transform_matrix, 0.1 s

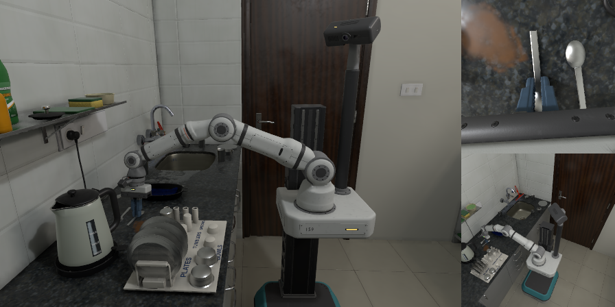R 85 -723 854, 17 -3 -99, -17 -98 0, 9. Base. Camera 1129 -304 1419, -96 -3 -29, -3 100 -2
matrix: 0.971 -0.174 0.166 0.085 -0.171 -0.985 -0.031 -0.723 0.169 0.002 -0.986 0.854; gripper: 0.009
base: 0.000 0.000 0.000

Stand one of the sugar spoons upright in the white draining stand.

matrix: 0.971 -0.174 0.166 0.085 -0.171 -0.985 -0.031 -0.723 0.169 0.002 -0.986 0.852; gripper: 0.000
